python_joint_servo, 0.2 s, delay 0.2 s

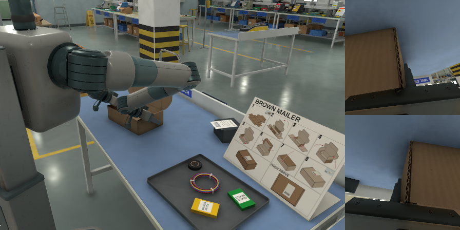R joints 78 15 -124 113 -161 92 -50, 613 -80 30, 77 -15 -62, 19 98 0, 9. L joints 77 39 -120 113 3 -60 104, 662 175 28, 76 -13 -63, 19 98 3, 13. Torso joints 754. Base. Camera -417 -827 684, 76 48 -43, 54 -84 1
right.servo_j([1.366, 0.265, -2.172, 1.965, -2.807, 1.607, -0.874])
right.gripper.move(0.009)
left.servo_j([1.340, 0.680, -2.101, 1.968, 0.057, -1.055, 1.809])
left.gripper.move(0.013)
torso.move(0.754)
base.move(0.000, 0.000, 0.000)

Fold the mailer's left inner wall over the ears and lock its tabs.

right.servo_j([1.366, 0.267, -2.183, 1.971, -2.828, 1.601, -0.873])
right.gripper.move(0.032)
left.servo_j([1.286, 0.647, -2.121, 1.930, -0.102, -1.138, 1.830])
left.gripper.move(0.032)
torso.move(0.752)
